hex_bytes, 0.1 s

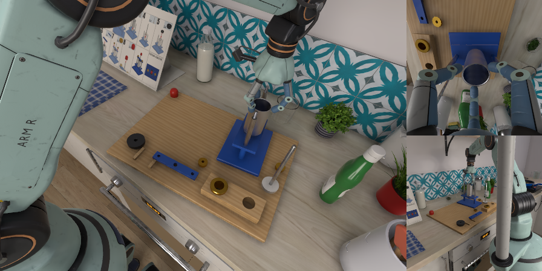R 178 377 437, 0 100 0, 82 0 58, 56, tips 0 -33 146, 33 19 147, -32 18 147. Base. Camera 590, 4 77 64, 100 -5 0

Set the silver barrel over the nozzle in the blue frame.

7817D77158008008008508007F27FE80C8067FF7F48077FF800800800
